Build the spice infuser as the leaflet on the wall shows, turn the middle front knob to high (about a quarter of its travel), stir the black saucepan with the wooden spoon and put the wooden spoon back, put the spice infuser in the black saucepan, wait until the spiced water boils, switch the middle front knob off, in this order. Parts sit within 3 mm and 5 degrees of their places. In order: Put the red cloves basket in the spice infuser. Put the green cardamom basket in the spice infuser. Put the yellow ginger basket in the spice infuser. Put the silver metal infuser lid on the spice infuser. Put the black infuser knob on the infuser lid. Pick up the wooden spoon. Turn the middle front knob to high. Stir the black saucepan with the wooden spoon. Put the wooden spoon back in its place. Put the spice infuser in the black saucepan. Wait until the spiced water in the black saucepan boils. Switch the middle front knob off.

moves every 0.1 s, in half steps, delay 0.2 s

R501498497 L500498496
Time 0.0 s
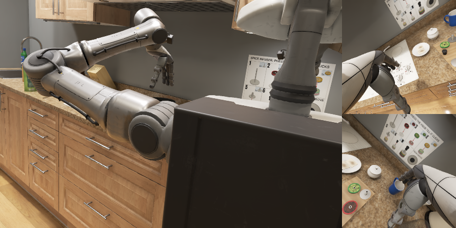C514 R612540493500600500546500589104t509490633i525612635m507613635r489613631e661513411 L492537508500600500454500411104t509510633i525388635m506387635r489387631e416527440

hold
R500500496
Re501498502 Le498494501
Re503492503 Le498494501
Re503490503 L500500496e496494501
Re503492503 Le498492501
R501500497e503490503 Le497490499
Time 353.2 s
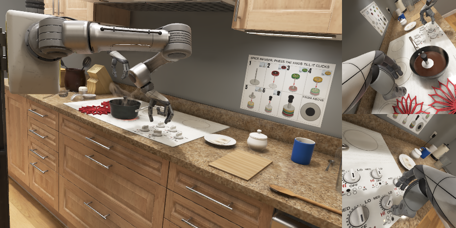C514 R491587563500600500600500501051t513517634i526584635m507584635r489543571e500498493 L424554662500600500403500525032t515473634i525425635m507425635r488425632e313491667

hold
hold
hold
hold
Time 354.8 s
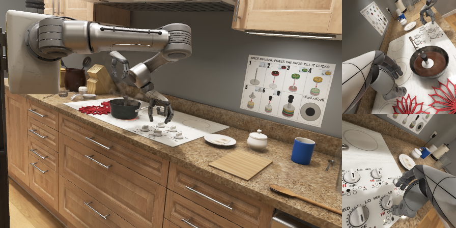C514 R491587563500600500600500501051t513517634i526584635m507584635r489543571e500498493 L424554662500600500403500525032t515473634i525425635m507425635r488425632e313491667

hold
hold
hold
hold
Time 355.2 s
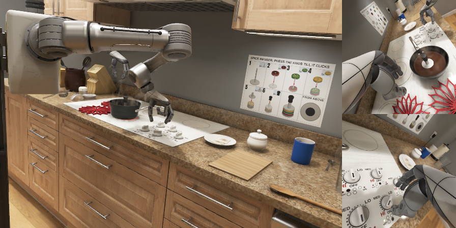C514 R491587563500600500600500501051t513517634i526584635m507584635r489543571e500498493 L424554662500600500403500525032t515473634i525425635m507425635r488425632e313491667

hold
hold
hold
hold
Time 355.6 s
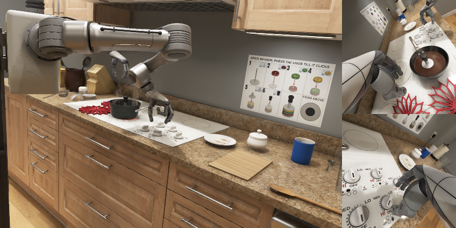C514 R491587563500600500600500501051t513517634i526584635m507584635r489543571e500498493 L424554662500600500403500525032t515473634i525425635m507425635r488425632e313491667

hold
hold
hold
hold
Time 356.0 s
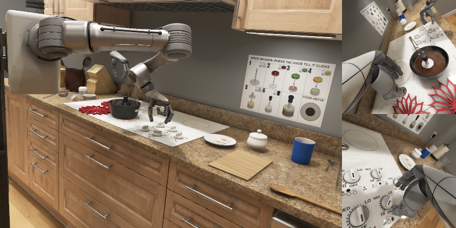C514 R491587563500600500600500501051t513517634i526584635m507584635r489543571e500498493 L424554662500600500403500525032t515473634i525425635m507425635r488425632e313491667

hold
hold
hold
hold
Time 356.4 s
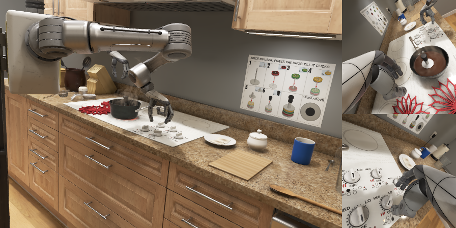C514 R491587563500600500600500501051t513517634i526584635m507584635r489543571e500498493 L424554662500600500403500525032t515473634i525425635m507425635r488425632e313491667

hold
hold
hold
hold
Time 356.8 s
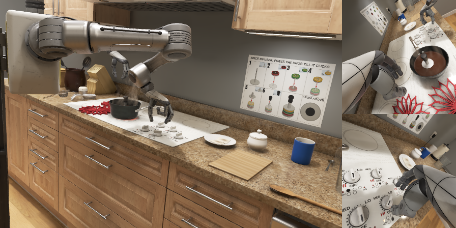C514 R491587563500600500600500501051t513517634i526584635m507584635r489543571e500498493 L424554662500600500403500525032t515473634i525425635m507425635r488425632e313491667

hold
hold
hold
hold
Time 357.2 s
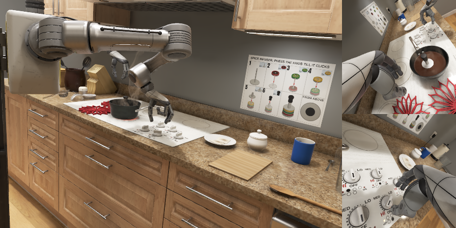C514 R491587563500600500600500501051t513517634i526584635m507584635r489543571e500498493 L424554662500600500403500525032t515473634i525425635m507425635r488425632e313491667

hold
hold
hold
hold
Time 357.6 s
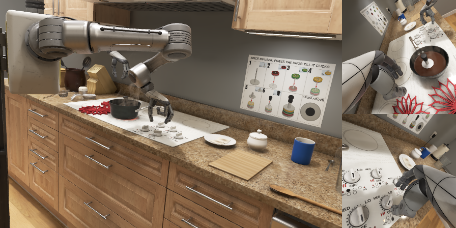C514 R491587563500600500600500501051t513517634i526584635m507584635r489543571e500498493 L424554662500600500403500525032t515473634i525425635m507425635r488425632e313491667

hold
hold
hold
hold
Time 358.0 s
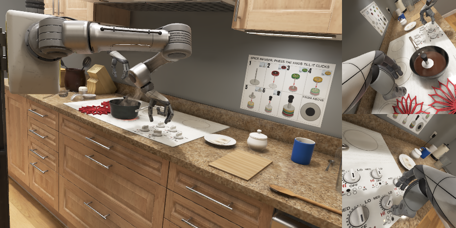C514 R491587563500600500600500501051t513517634i526584635m507584635r489543571e500498493 L424554662500600500403500525032t515473634i525425635m507425635r488425632e313491667

hold
hold
hold
hold
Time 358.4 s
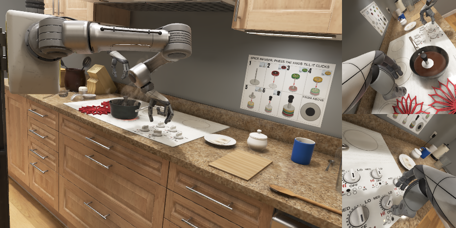C514 R491587563500600500600500501051t513517634i526584635m507584635r489543571e500498493 L424554662500600500403500525032t515473634i525425635m507425635r488425632e313491667

hold
hold
hold
hold
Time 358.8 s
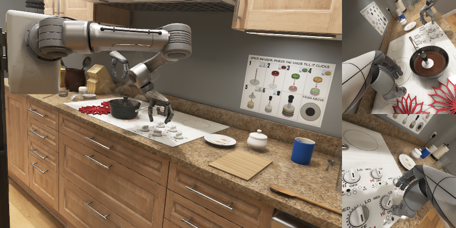C514 R491587563500600500600500501051t513517634i526584635m507584635r489543571e500498493 L424554662500600500403500525032t515473634i525425635m507425635r488425632e313491667

hold
hold
hold
hold
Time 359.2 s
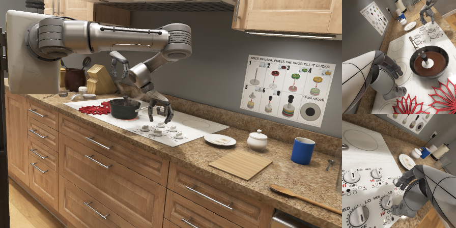C514 R491587563500600500600500501051t513517634i526584635m507584635r489543571e500498493 L424554662500600500403500525032t515473634i525425635m507425635r488425632e313491667

hold
hold
hold
hold
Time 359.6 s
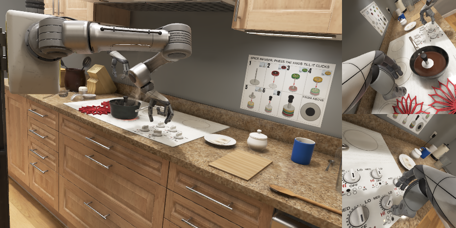C514 R491587563500600500600500501051t513517634i526584635m507584635r489543571e500498493 L424554662500600500403500525032t515473634i525425635m507425635r488425632e313491667

hold
hold
hold
hold
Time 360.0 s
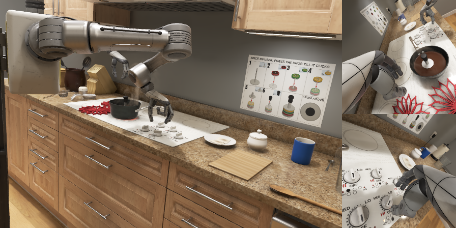C514 R491587563500600500600500501051t513517634i526584635m507584635r489543571e500498493 L424554662500600500403500525032t515473634i525425635m507425635r488425632e313491667

hold
hold
hold
hold
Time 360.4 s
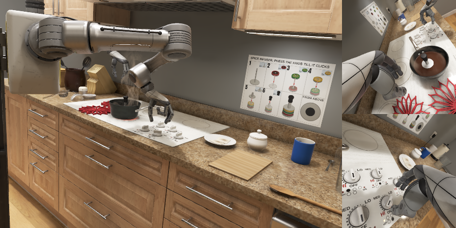C514 R491587563500600500600500501051t513517634i526584635m507584635r489543571e500498493 L424554662500600500403500525032t515473634i525425635m507425635r488425632e313491667

hold
hold
hold
hold
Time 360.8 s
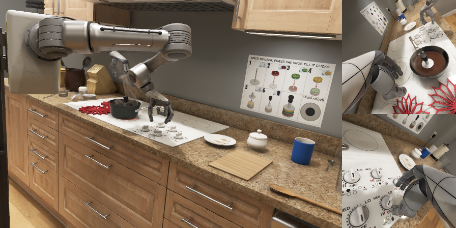C514 R491587563500600500600500501051t513517634i526584635m507584635r489543571e500498493 L424554662500600500403500525032t515473634i525425635m507425635r488425632e313491667

hold
hold
hold
hold
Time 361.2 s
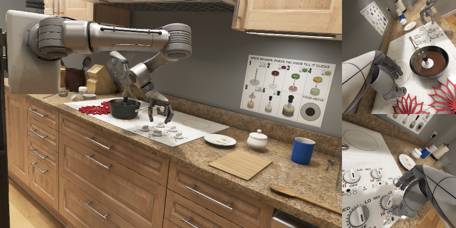C514 R491587563500600500600500501051t513517634i526584635m507584635r489543571e500498493 L424554662500600500403500525032t515473634i525425635m507425635r488425632e313491667

hold
hold
hold
hold
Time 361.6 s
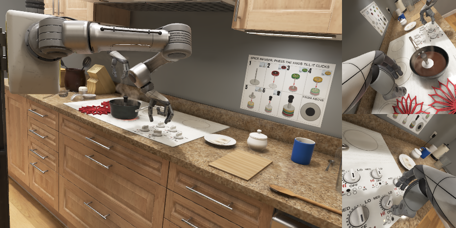C514 R491587563500600500600500501051t513517634i526584635m507584635r489543571e500498493 L424554662500600500403500525032t515473634i525425635m507425635r488425632e313491667

hold
hold
hold
hold
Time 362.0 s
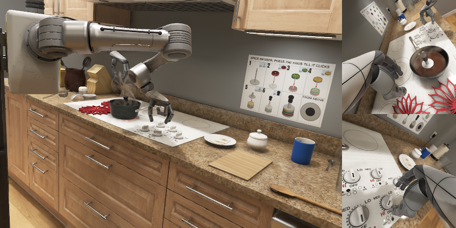C514 R491587563500600500600500501051t513517634i526584635m507584635r489543571e500498493 L424554662500600500403500525032t515473634i525425635m507425635r488425632e313491667

hold
hold
hold
hold
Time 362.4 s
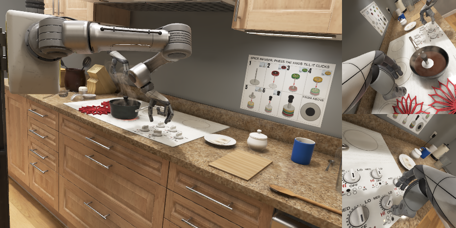C514 R491587563500600500600500501051t513517634i526584635m507584635r489543571e500498493 L424554662500600500403500525032t515473634i525425635m507425635r488425632e313491667

hold
hold
hold
hold
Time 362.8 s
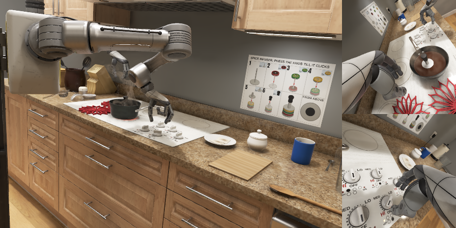C514 R491587563500600500600500501051t513517634i526584635m507584635r489543571e500498493 L424554662500600500403500525032t515473634i525425635m507425635r488425632e313491667

hold
hold
hold
hold
